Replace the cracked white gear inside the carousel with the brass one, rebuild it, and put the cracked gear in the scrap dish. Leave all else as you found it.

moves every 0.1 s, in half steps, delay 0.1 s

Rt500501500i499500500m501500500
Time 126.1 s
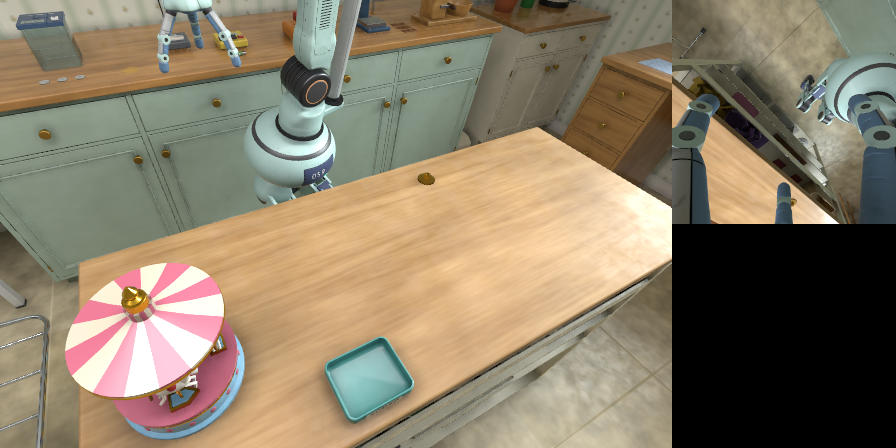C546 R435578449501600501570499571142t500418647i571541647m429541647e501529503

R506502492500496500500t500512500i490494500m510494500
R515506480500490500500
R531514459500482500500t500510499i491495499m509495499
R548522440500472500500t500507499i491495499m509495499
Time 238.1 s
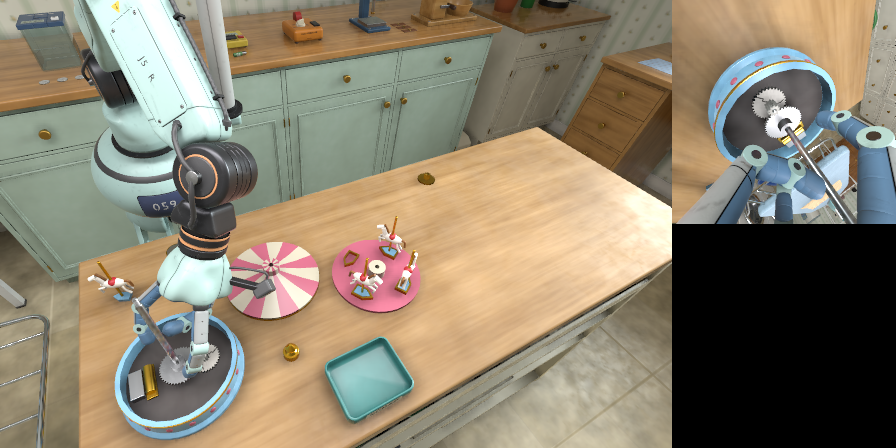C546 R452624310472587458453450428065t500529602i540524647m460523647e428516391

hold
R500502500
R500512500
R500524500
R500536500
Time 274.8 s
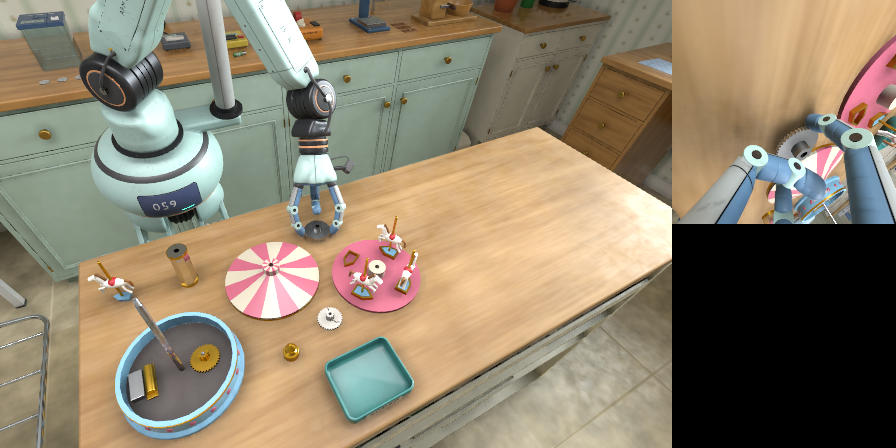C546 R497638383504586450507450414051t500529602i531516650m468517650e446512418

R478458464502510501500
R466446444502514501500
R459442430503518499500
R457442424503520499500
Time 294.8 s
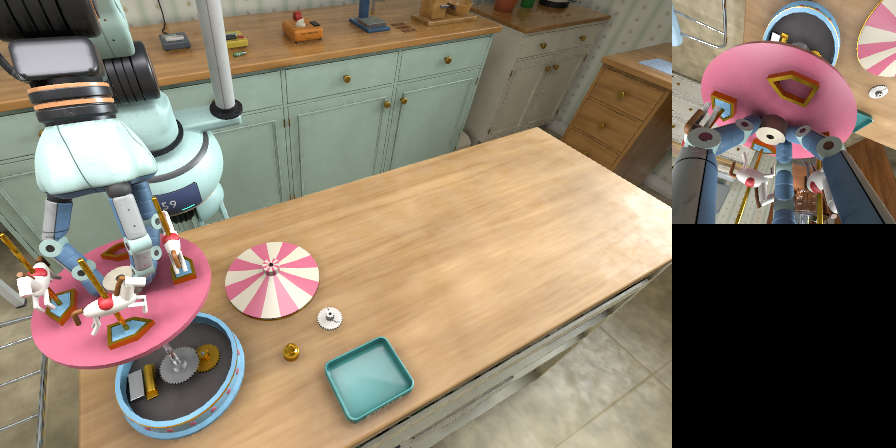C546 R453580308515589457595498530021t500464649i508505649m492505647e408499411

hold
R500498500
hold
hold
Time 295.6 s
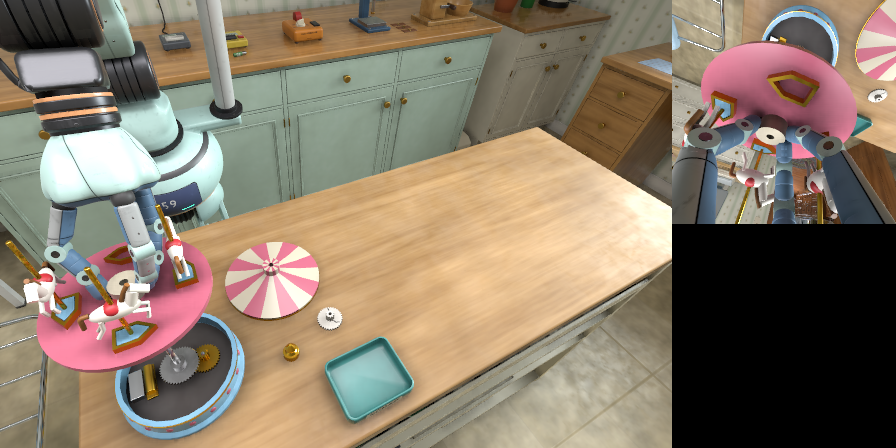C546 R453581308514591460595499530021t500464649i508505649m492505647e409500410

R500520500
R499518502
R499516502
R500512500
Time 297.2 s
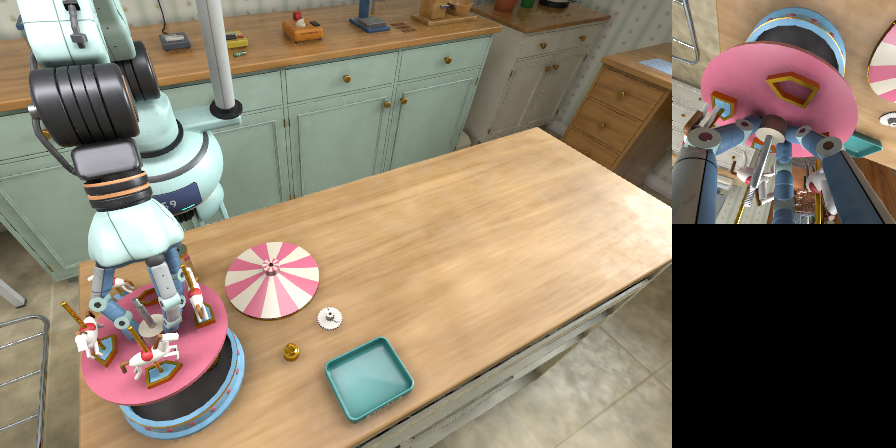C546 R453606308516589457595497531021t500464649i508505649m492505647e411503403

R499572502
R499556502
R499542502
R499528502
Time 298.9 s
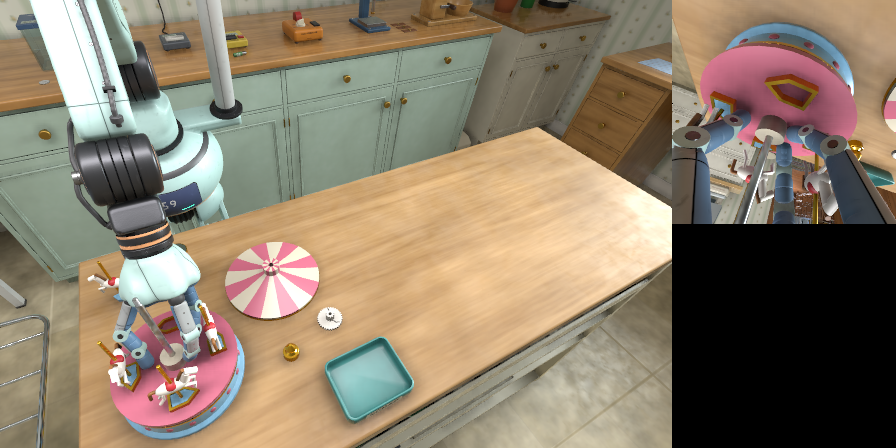C546 R453623309516589457595497530033t500452648i510506648m488507647e415509394

Ri503501502
hold
Ri504501502
hold
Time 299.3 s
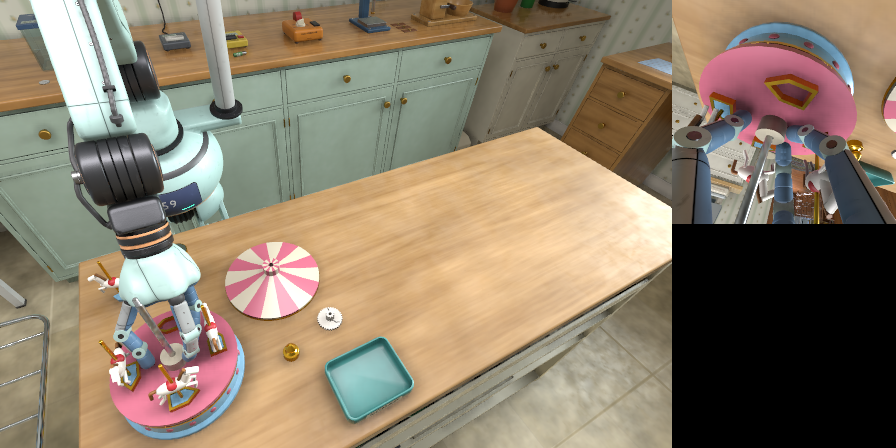C546 R453623309516589457595497530032t500452648i510506649m488506647e415509394

R501500498i505502501
R501490498
R500476500
R500448500t500501499i501501499m500501500
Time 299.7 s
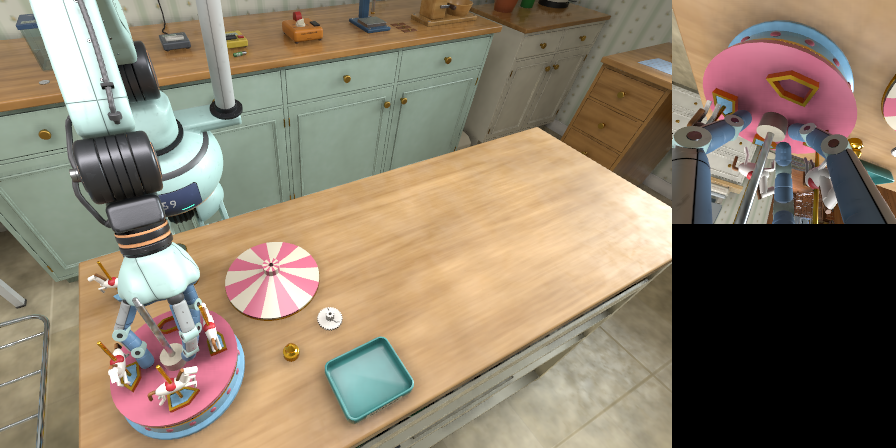C546 R453622308516589457595497530035t500452648i513507649m488506647e415509395

R500424500i501501499m499501500
R500406500t500502499
R500404500i500500499
R500424500t500501499
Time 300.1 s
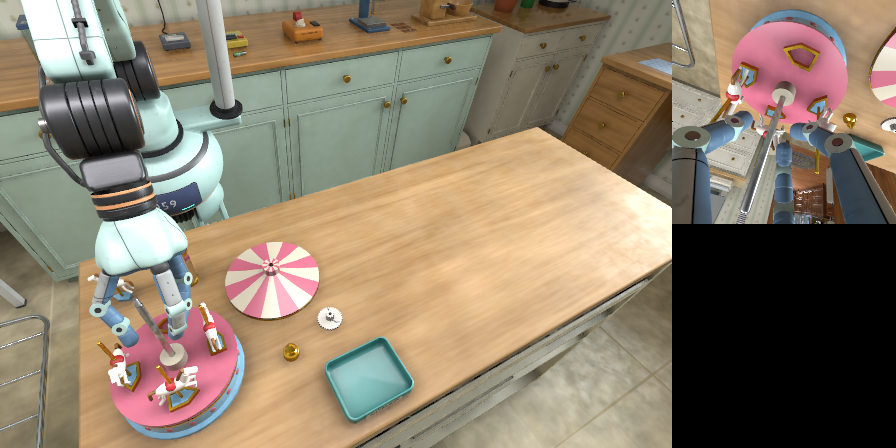C546 R453605308516589457595497530035t500454647i514508648m487507647e412504402

R500450500
R500476500i499500499
Ri500500499
hold
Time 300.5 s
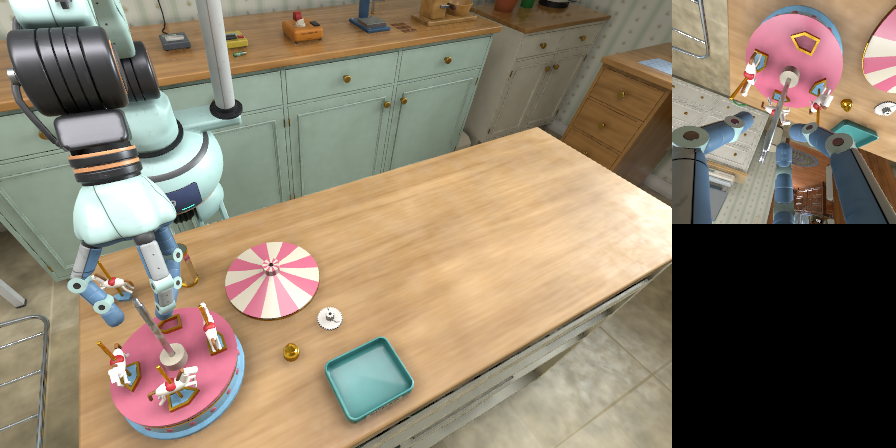C546 R453595309516589457595497530034t500455647i513508647m487507647e410501407

hold
R500484500t500512500i511506500m489507499
R500464500500502500500
R494444504503506499500t500512500
R490436509504512495500t500500499i502501499m497501499
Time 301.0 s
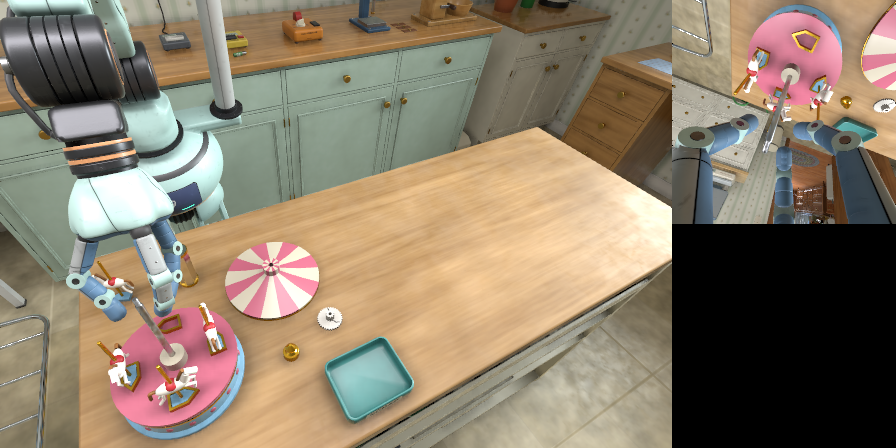C546 R453592309516589457595497530039t500463647i520511647m481511646e409500408

R481452514508522492500t500503498i492496496m508495497
R475480517509530489500t500503499i498499499m501499499
R474500519512534488500t500514497i488493495m512493495
R473510521511534490500t500523492i478487487m522488487
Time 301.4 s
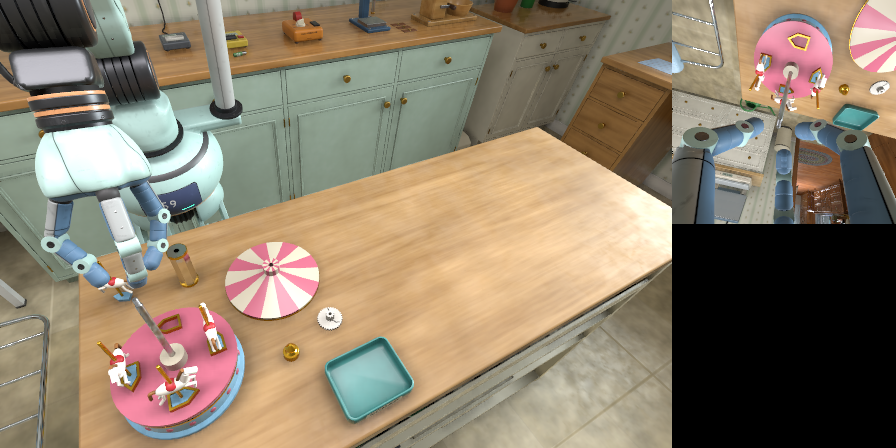C546 R449582311515590459598491515034t500468645i518511644m481511645e407498413

R473516521511532490500t500526488i472484481m528484481
R471518520511534490500t500493504i514508506m486508506
R471520520511534490500
R473520521511534490500
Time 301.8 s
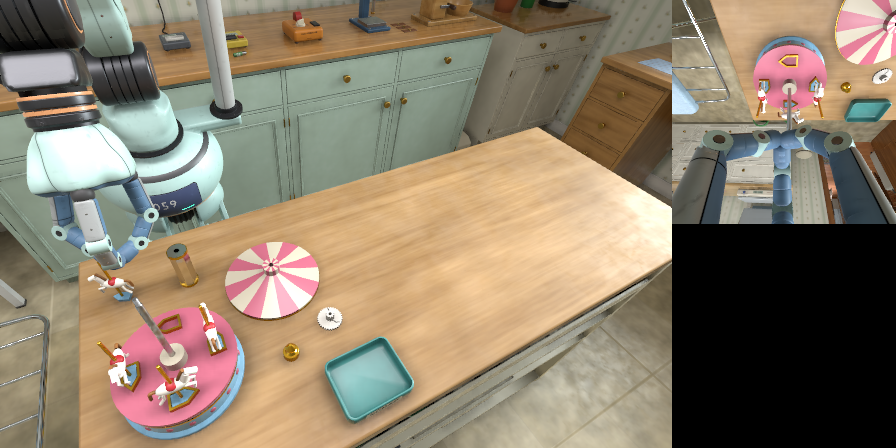C546 R443585316512592463598482488001t500488639i506501638m494502638e405497415

R473520521510534491500
R473520521508534491500
R473520521508536491500m499501500
R471520520510536491500
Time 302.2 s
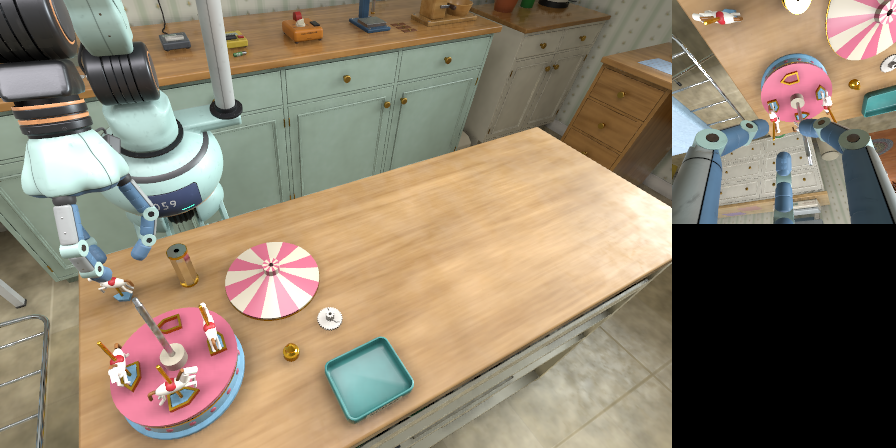C546 R437590321510594467590477462039t500473647i524513647m476514647e404496417

R471520520510534493500
R474520519510534493500
R473520521510536493500
R473520521510536493500
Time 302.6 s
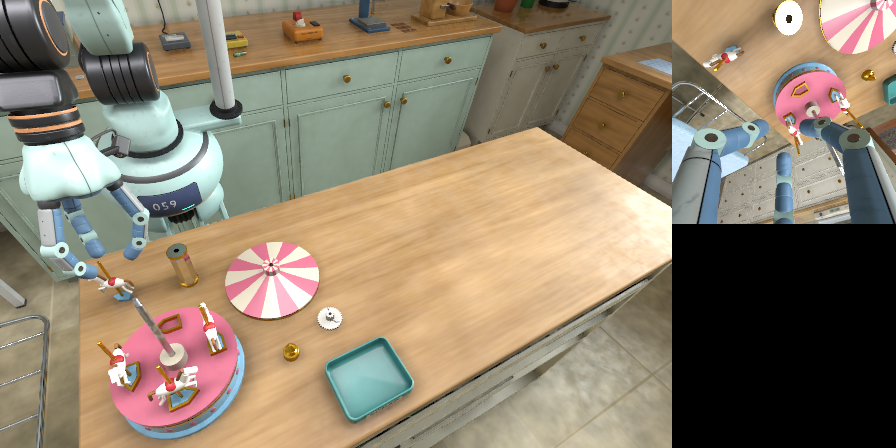C546 R431594326507595471575476438040t500473647i524514647m476514647e403496419

R471520520507536494500
R471520520507536494500
R473520521509536495500
R473518521509534495500
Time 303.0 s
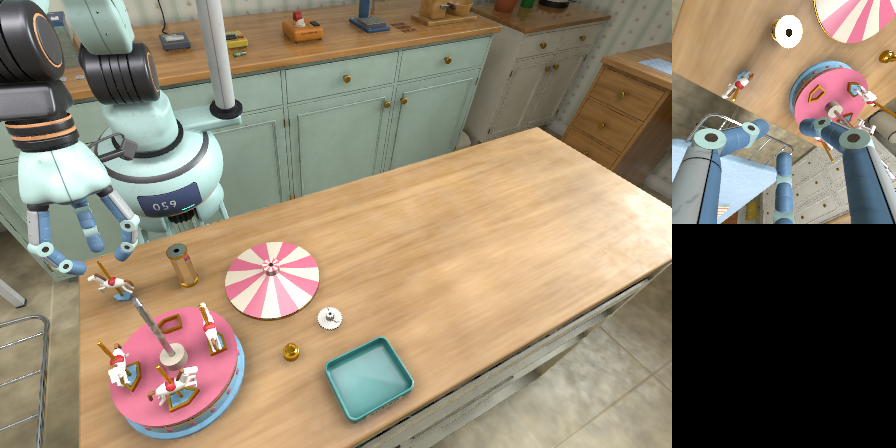C546 R425598330505597475554477419040t500473647i524514647m476514647e402495420

R473520521507536494500
R473520521507536494500
R471522520506536496500
R473524521506534496500
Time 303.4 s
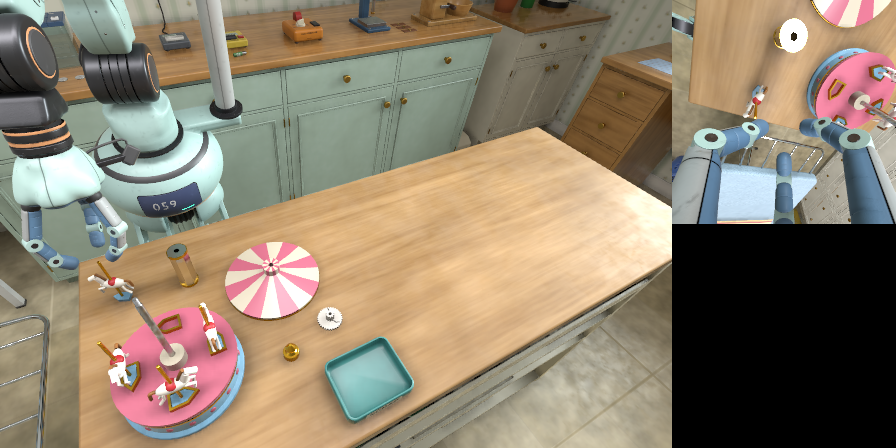C546 R419603335503598480529480406040t500473647i524514647m476514647e402495420

R479526517505528498500
R484524511504520500500
R491516505503510499500
R497506501500504500500
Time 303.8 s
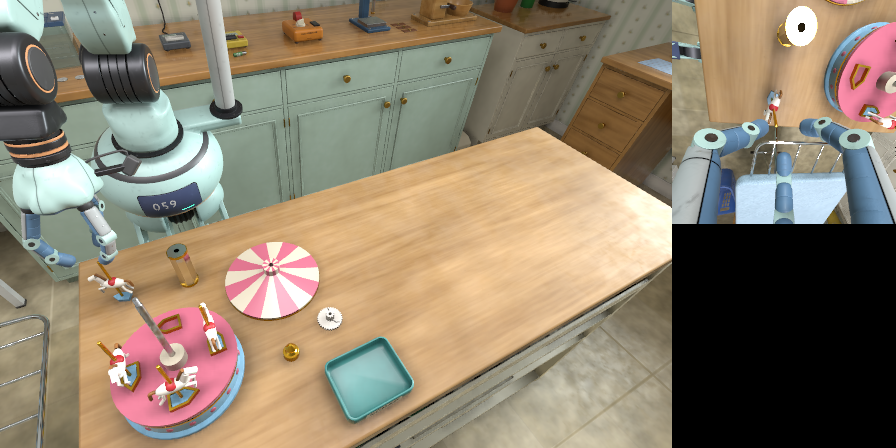C546 R414608339500599483508483402040t500473647i524514647m476514647e402496419

hold
hold
R500512500
R500530500501500498500
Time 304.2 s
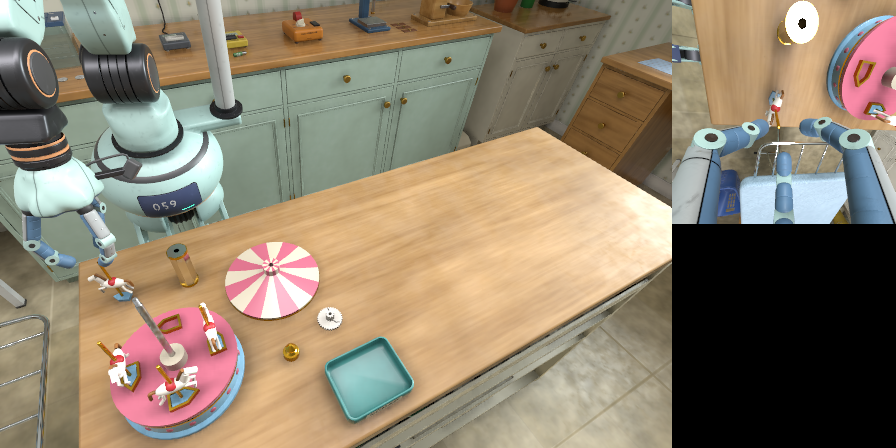C546 R414609339500599483506483402040t500473647i524514647m476514647e402496419

R500550500
R498562499
R500564500
R500558500
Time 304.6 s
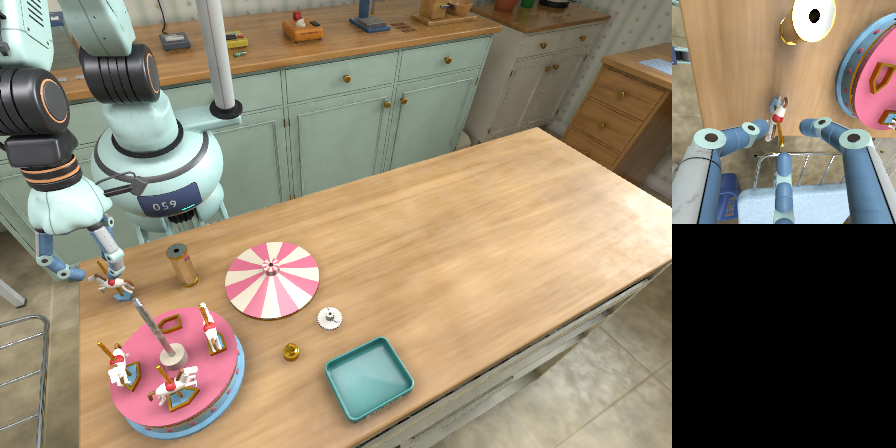C546 R414618339501599484506483402040t500473647i524514647m476514647e403498413

R500540500
R500524500
R500512500
hold
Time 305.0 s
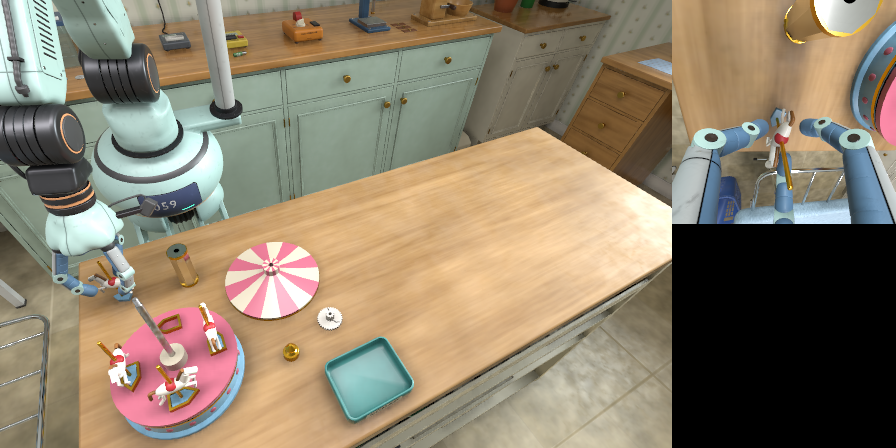C546 R414628339501599483506483402040t500473647i524514647m476514647e404500406

hold
Rt500505500i495497500m504498500
hold
Rt500505500i495497500m504498500
Rt500505500i495497500m504497500
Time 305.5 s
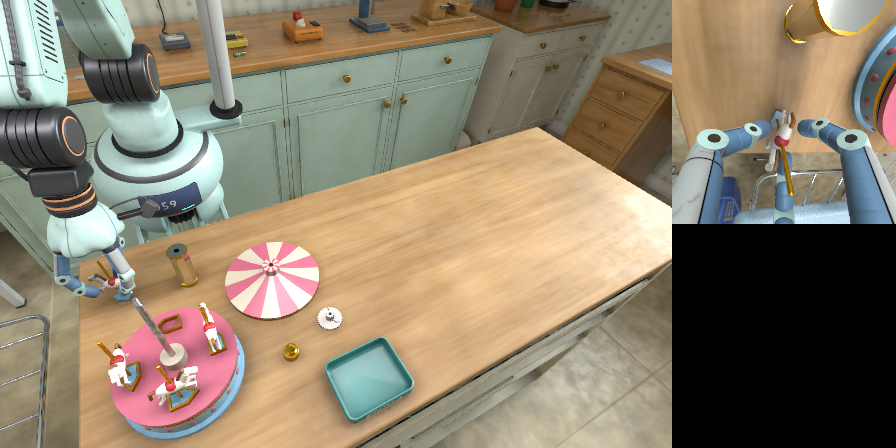C546 R414628339501599483506483402033t500476647i521512647m478513647e404501406

Rt500505500i495497500m504497500
Rt500505500i495497500m504497500
Rt500505500i495497500m504498500
Rt500505500i495497500m505498500
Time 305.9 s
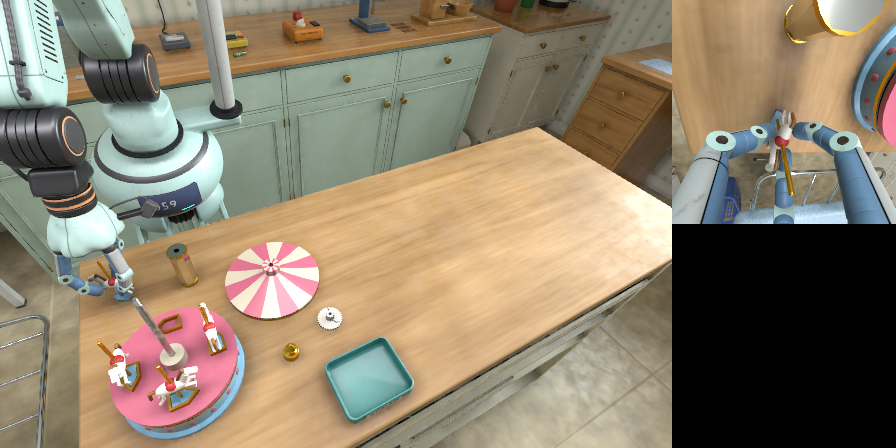C546 R414628339501599483506483402022t500482647i516509647m482510647e404501406

Rt500501499i498499499m501500499
Rt500504498i494496497m505497498
Rt500507496i491494494m508494495
hold
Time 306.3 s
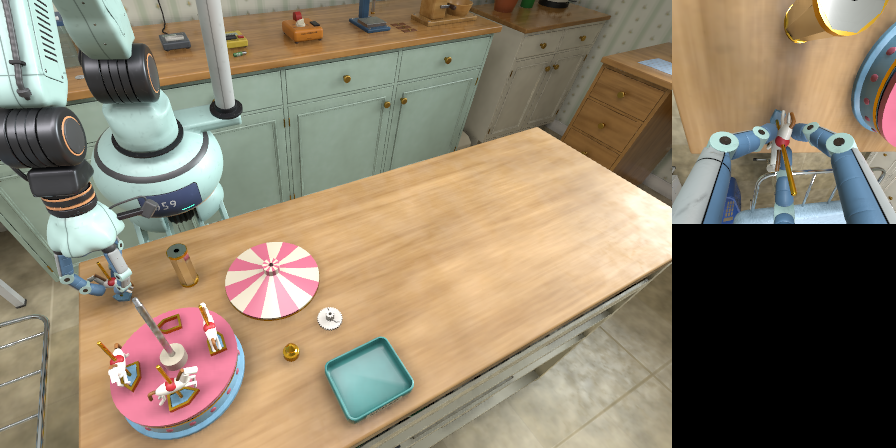C546 R414628339501599483506483402018t500483647i514508647m484510647e404501406

Rt500508497
Ri494494497m504496498
Rt500507497i495494497
Ri495493497
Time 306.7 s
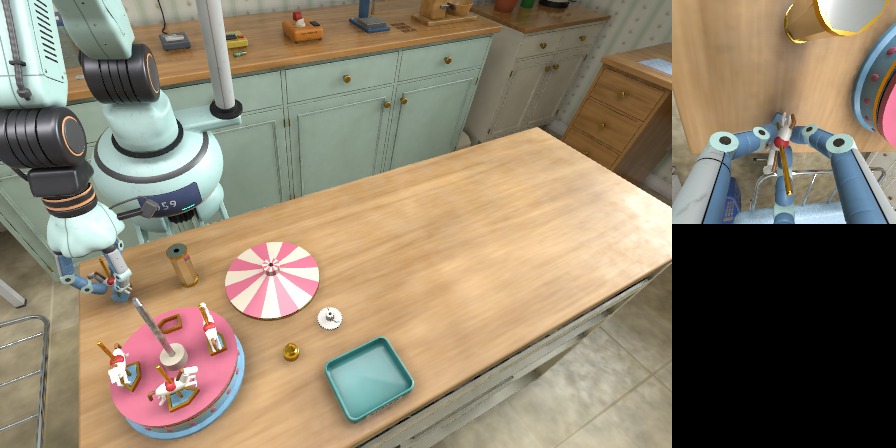C546 R414628339501599483506483402014t500484647i511508646m487508645e404501406

hold
R500498500
R506486496500498500500
R515472491500494500500
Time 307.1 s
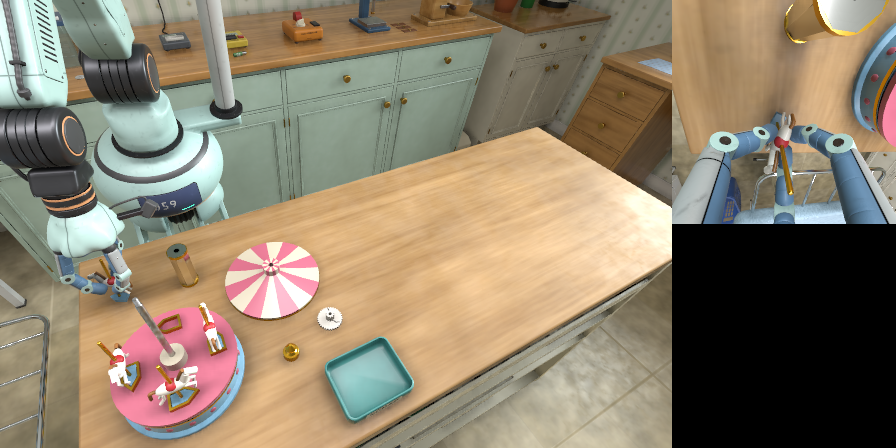C546 R414628339501599483506483402014t500484647i511508646m487508645e404501406

R530456481500488500500
R547442468502484501500t500508497i496492497m503495499
R561440459502480501500
R568444455500476500500
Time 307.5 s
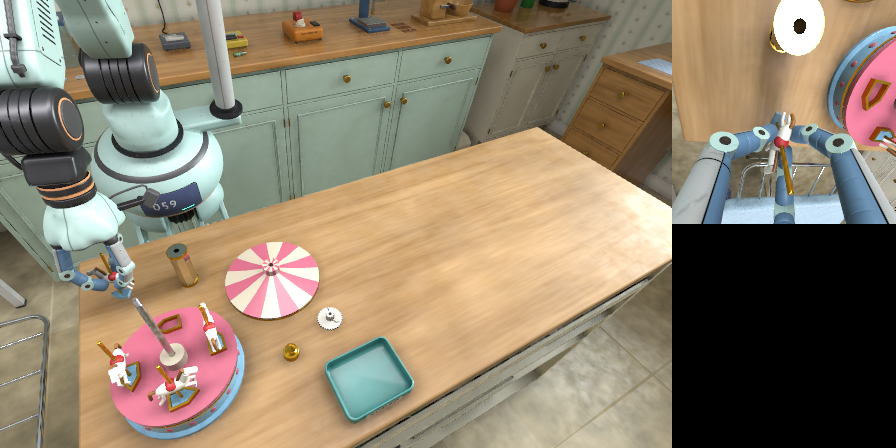C546 R420619335502599484514484402014t500484647i512508646m487508646e405499408

R568462455500474500500
R565480456500476500500
R561494459498478499500
R555504465498482499500i496493497m502495498
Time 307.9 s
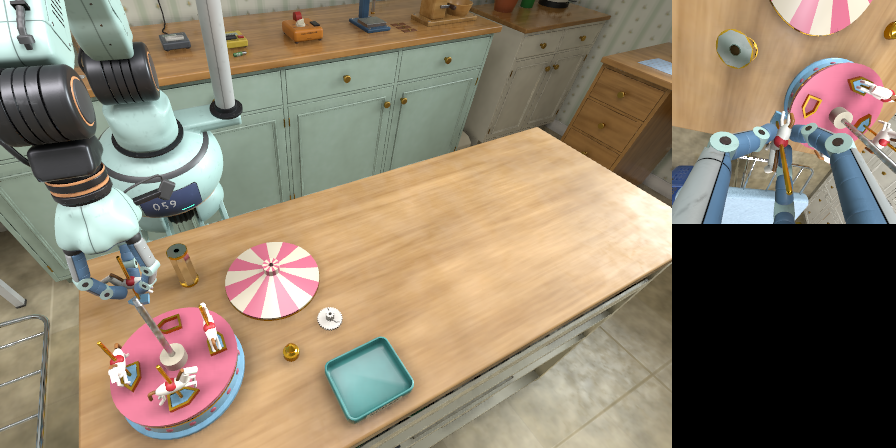C546 R435610325504599485532484406014t500483647i512507646m487508646e408502404

R540510474500486500500
R525514483500490500500
R512510492499496497500
hold
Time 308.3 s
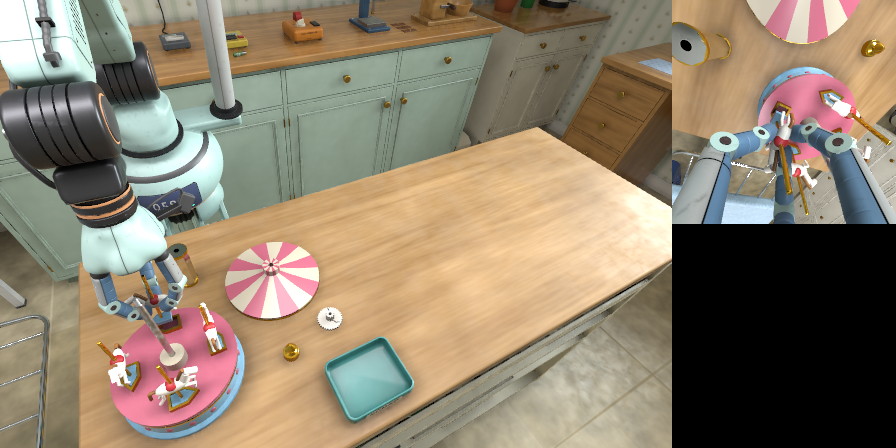C546 R444612319505599485542485411014t500483647i512507646m487508646e412506398

hold
Rt500509496m501495498
hold
R499502497503500499500
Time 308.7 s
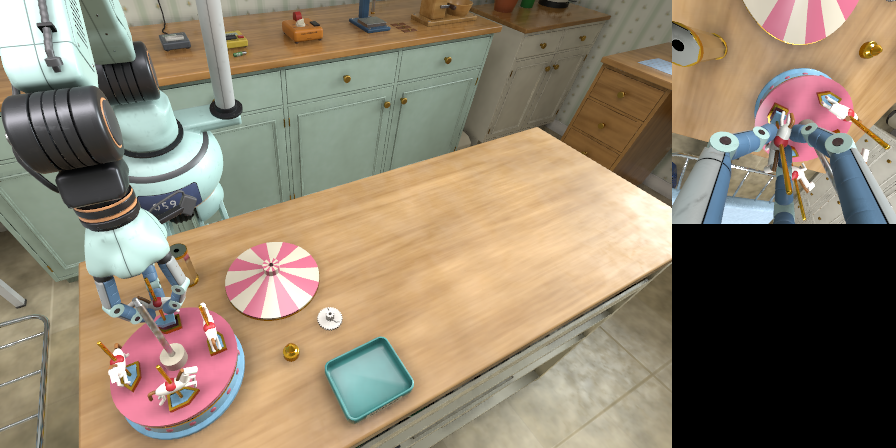C546 R444612319507599485542484411015t500483647i512507646m487508646e412506398

R497506497509502495500
R498510495510502493500
R498510495509502495500
R499512497
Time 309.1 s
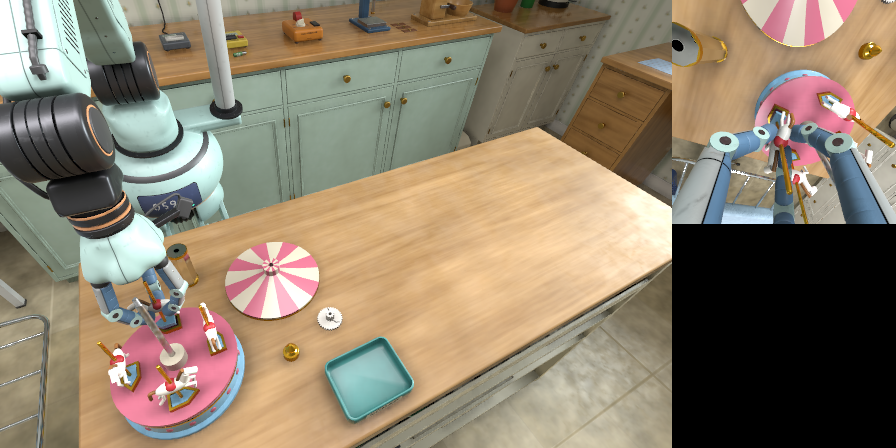C546 R444614318509599490541487410015t500483647i512507646m487508646e412507395

R500512500503500499500
R500510500
R500508500
hold
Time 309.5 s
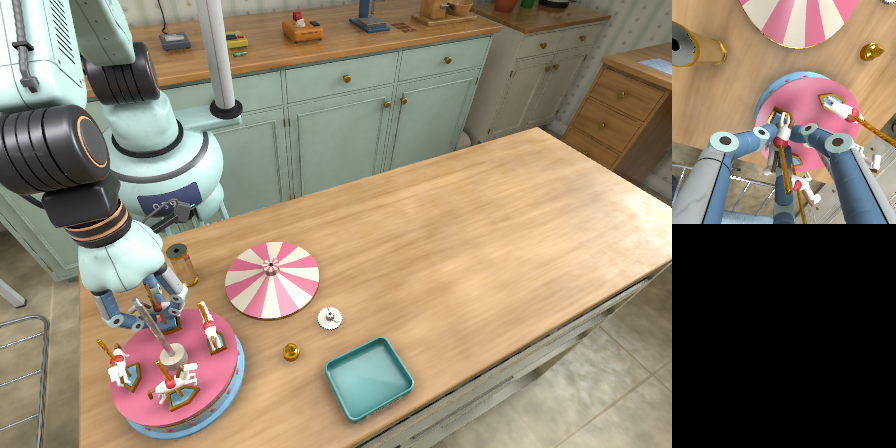C546 R444615318511599492540488409014t500484647i512507646m487507645e412509393

hold
hold
R500500500
R500494500
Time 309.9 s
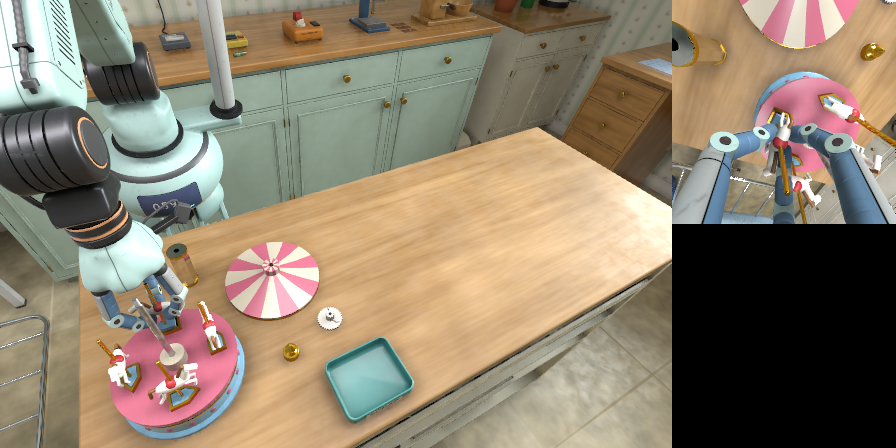C546 R444615318511599492540489409013t500484647i511506646m487507645e412509393

R500488500
R500486500
hold
hold
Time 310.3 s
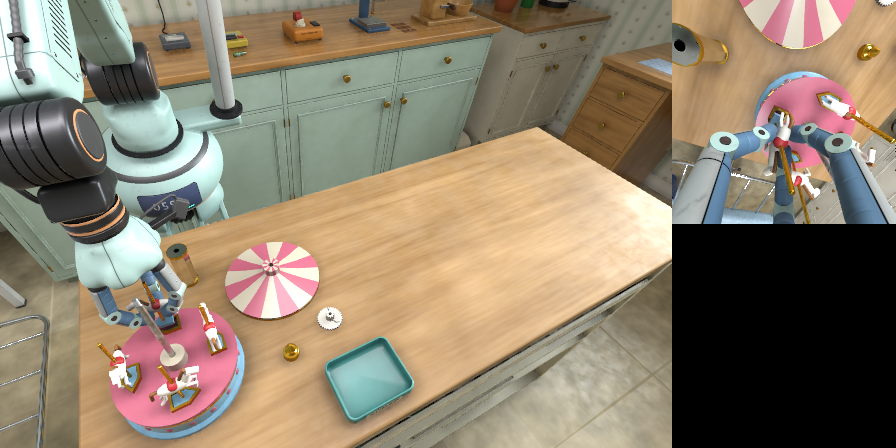C546 R444613318511599492540489409013t500484647i511506646m487507645e412508394

hold
R500502500500498496500
R500506500501496492500
R500510500501496492500
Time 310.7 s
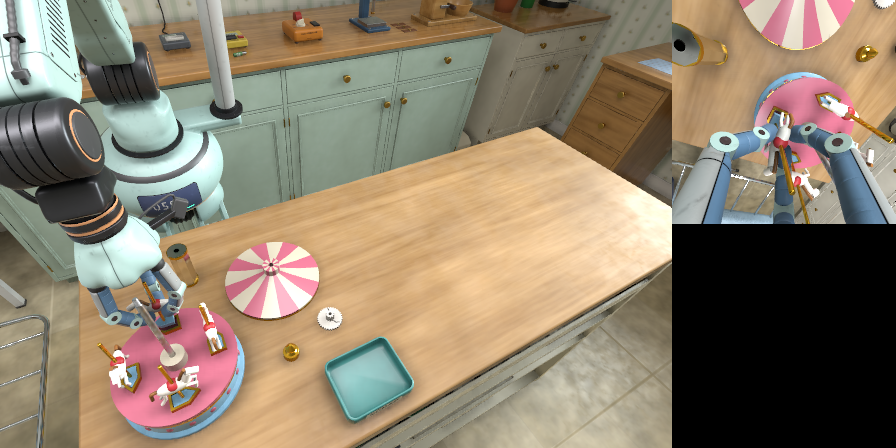C546 R444613318513599492541488410013t500484647i511506646m487507645e412508394

R501512498501498494500
R501510498
R500510500
hold
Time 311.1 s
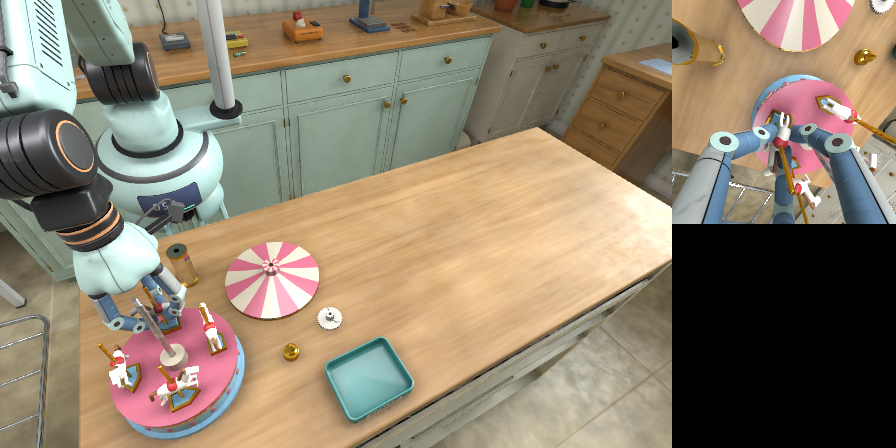C546 R444616318516598493542487410013t500484647i511506646m487507645e411509393

hold
R500500500
hold
Rt500507496i498495498m500497499
Rt500502499i499498500m500499500
Rt500499500i501501500m499501500
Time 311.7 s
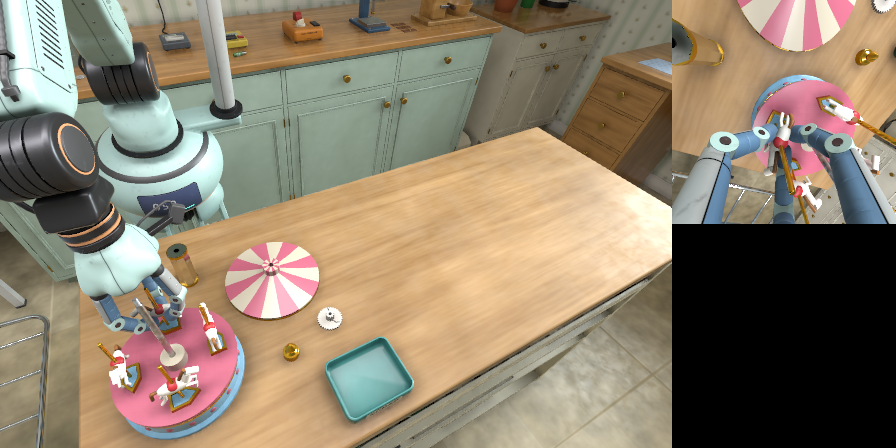C546 R444616318516598493542487410014t500484647i511507646m487507645e411509393

Rt500497500i503502500m497502500
Rt500495500i505502500m495502500
Rt500488500i513507500m488506501
Rt500491499i511506500m491505501
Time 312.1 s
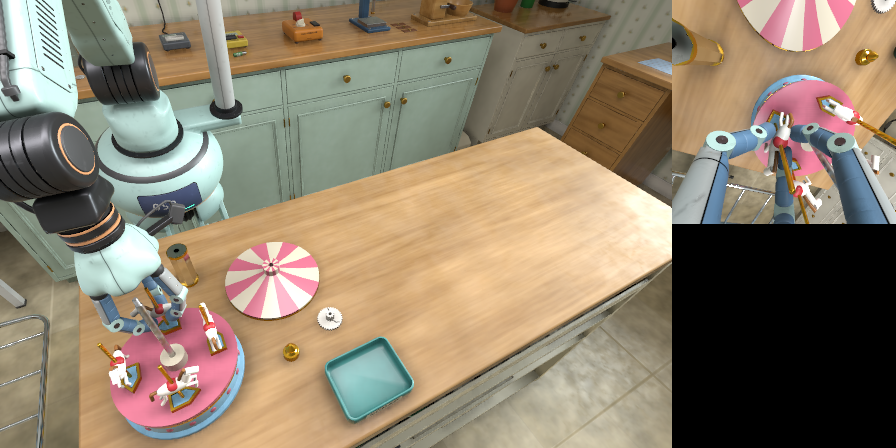C546 R444616318516598493542487410020t500480647i514508646m485509645e411509393

Rt500495500
hold
hold
hold
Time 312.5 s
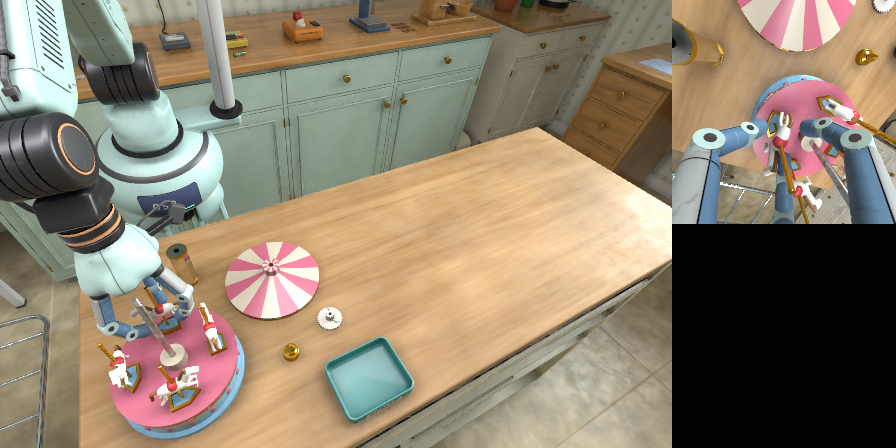C546 R444616318516598493542487410040t500472647i524514646m476514646e411509393

hold
R500486500t500497499i502501500m497502500
R500468500
R499442502t500498500
R499420502
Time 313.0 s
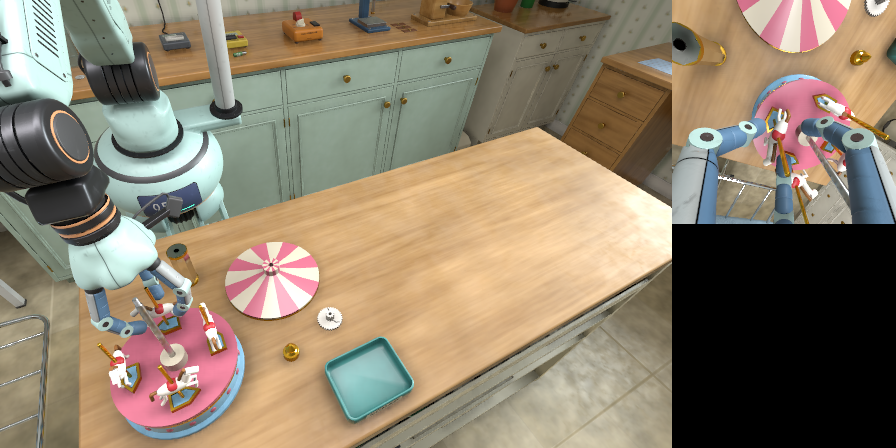C546 R444612318516598493542487410045t500469646i526515646m474515646e411508394

R498422514501496503500
R496438529500490504500
R494472554502482510500
R491504575503476514500
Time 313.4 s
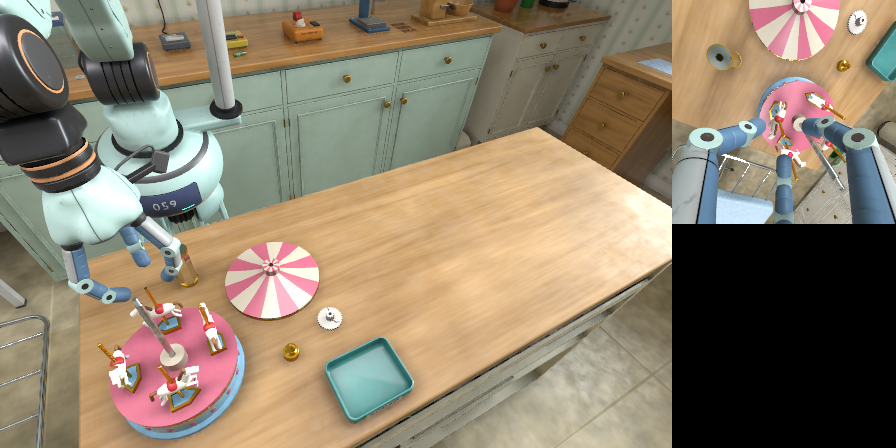C546 R443597322514599494546488412046t500469647i526515646m473515646e409503402

R491524586504472515500
R489534589504472515500
R488546582505474513500
R489552570506478511500
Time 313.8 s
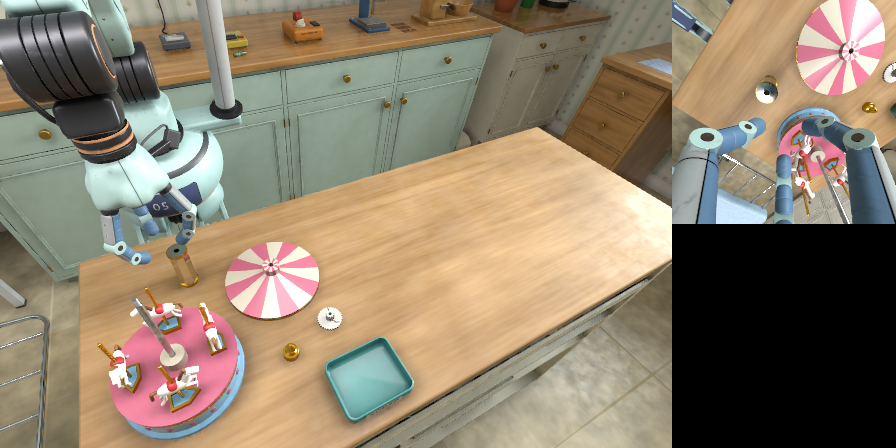C546 R441602341504600498564496423046t500469647i526515646m473515646e407499412

R494546543503486508500
R499534517
R500520504
R500506500502500501500
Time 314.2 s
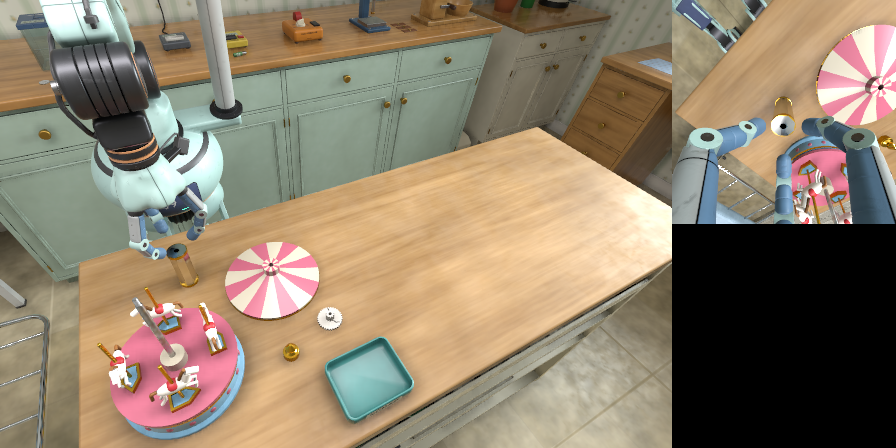C546 R440611349500600500571500429046t500469647i526515646m473515646e408498413

hold
hold
R500512500
R498524499501500498500
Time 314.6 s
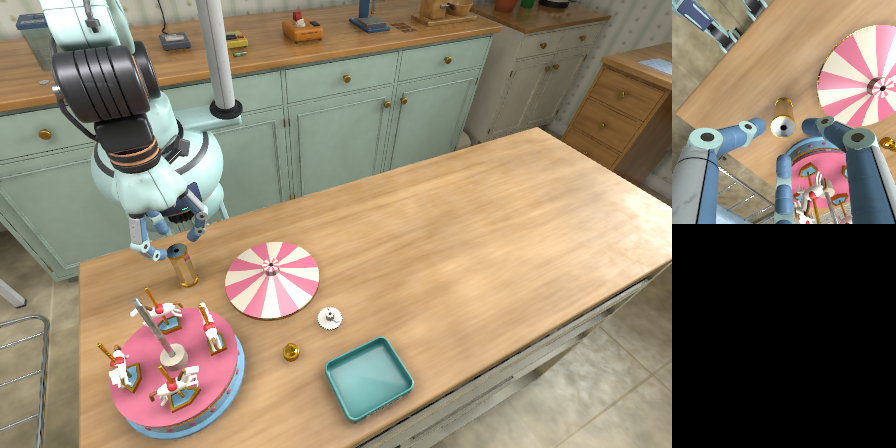C546 R440612349499600500571501429046t500469647i526515646m473515646e408498413

R499536497
R498542499
R500534500
R500522500
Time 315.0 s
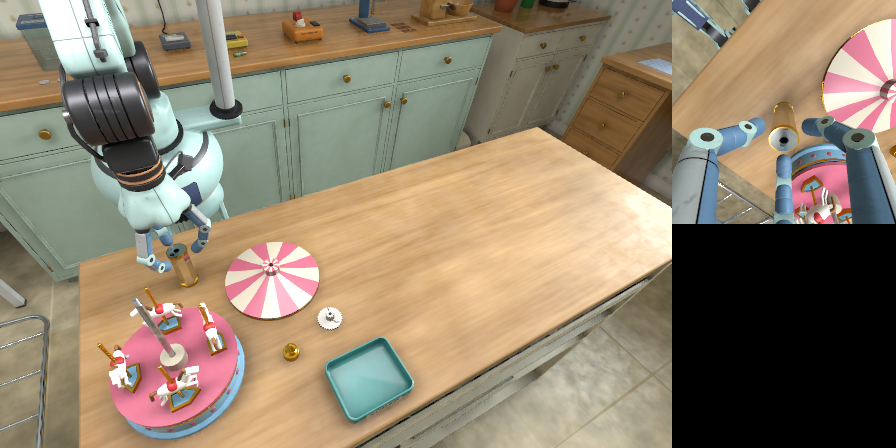C546 R439620349500600501571501429046t500469647i526515646m473515646e410500409

hold
R500502500
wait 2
Rt500506499i497498500m504498500
Rt500506499
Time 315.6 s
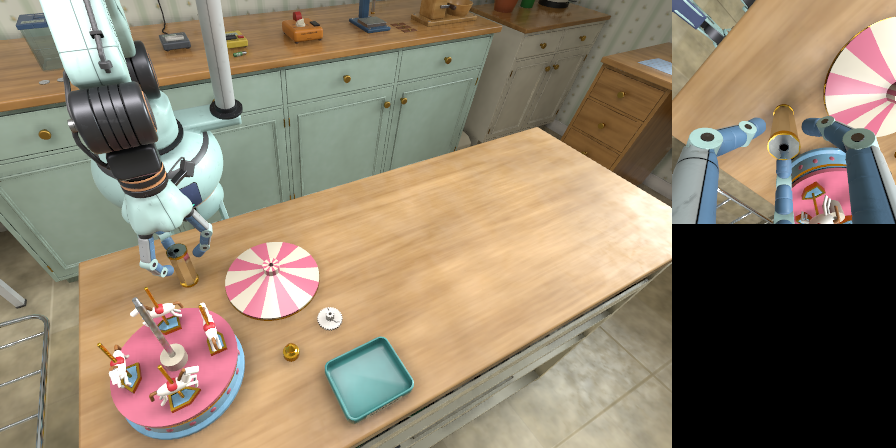C546 R439622349500600501571500429046t500469647i526515646m473515646e410501407

Rt500505500i497498500m504498500
Rt500504500i497498500m504498500
Rt500504500i497498500m504498500
Rt500504500i497498500m504498500
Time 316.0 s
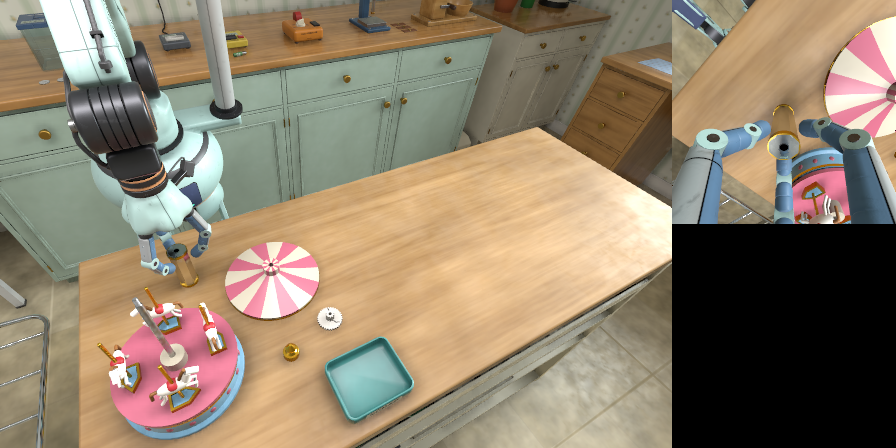C546 R439621349500600501571500429036t500475646i523513646m477513646e410501407

Rt500504500i496498500m504498500
Rt500504500m504498500
Rt500499500i496498500m500499500
Rt500503499i497498499m504497498
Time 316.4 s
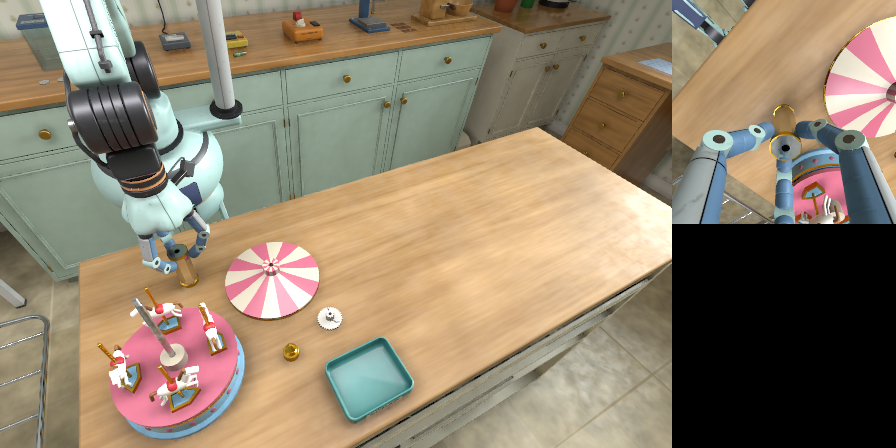C546 R439621349500600501571500429028t500479647i520511646m481512647e410501407

Rt500508496i490495495m511493494
Rt500513494i486492493m516491492
hold
Rm515492493
